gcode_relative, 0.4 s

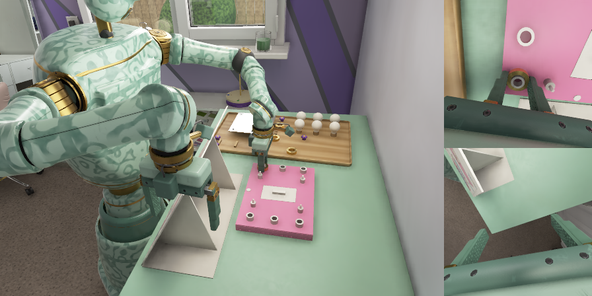R 508 -369 282, 0 1 -100, 100 3 0, 110. L 501 142 40, 0 -2 -100, 7 -100 2, 34. Base. Camera 767 -731 700, -36 76 -54, 92 39 -7

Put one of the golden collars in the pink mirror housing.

T2 G91 G1 X0.1 Y0.5 Z1.8 A-0.1 B-0.5 C0.1 S47.2
